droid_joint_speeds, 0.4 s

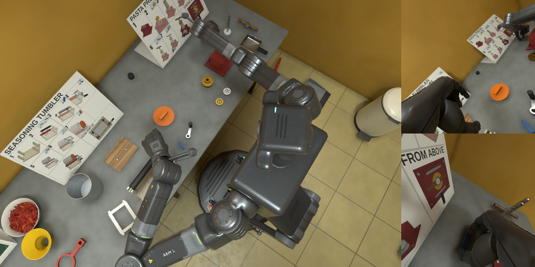R joints 53 25 -19 45 -6 -86 94, 594 -502 17, 12 -1 -99, -10 -100 0, 18, tips 15 24 124, 14 71 125, 6 44 64, -10 41 58, -21 40 52. L joints 63 60 -59 144 44 -70 54, 388 129 230, 22 -14 -96, -86 44 -26, 34, tips 15 -13 125, 15 -80 126, 6 -44 75, -10 -40 66, -21 -39 59. Torso joints 281. Base. Camera 101 255 1225, 17 -23 -96, -82 -57 -1

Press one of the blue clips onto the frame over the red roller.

[0.00, 0.04, 0.01, 0.15, 0.01, -0.12, -0.05, 0.97, 0.000, -0.003, 0.003, 0.000, 0.002, 0.002, 0.000, 0.003, -0.004, -0.001, 0.003, -0.003, -0.001, 0.003, -0.003, -0.07, -0.28, -0.26, -0.03, -0.29, -0.31, 0.22, 0.65, 0.000, 0.000, 0.000, 0.000, 0.000, 0.000, 0.000, 0.000, 0.000, 0.000, 0.000, 0.000, 0.000, 0.000, 0.000, 0.001, 0.000, 0.000, 0.000]
